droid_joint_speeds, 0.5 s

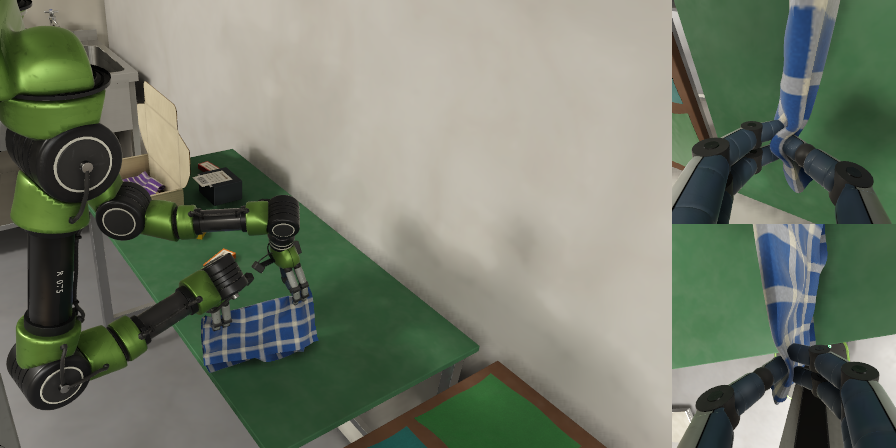R joints -9 -18 119 49 -79 105, 380 -65 143, 13 20 -97, -12 -97 -22, 0, tips 0 -4 144, 12 11 146, -12 13 146. L joints -33 26 71 -22 -98 -62, 582 -89 143, 15 -36 -92, 12 93 -34, 0, tips 0 4 144, 12 -9 146, -12 -8 146. Torso joints 795. Base. Camera -82 -1055 1071, 53 67 -52, 81 -57 9

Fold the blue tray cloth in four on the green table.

[-0.20, 0.07, -0.17, -0.07, 0.18, 0.10, 1.00, 0.000, 0.000, 0.000, 0.000, 0.000, 0.000, 0.000, 0.000, 0.000, 0.07, -0.01, -0.11, -0.05, 0.06, -0.09, 1.00, 0.000, 0.000, 0.000, 0.000, 0.000, 0.000, 0.000, 0.000, 0.000, 0.000, 0.000, 0.000, 0.000]
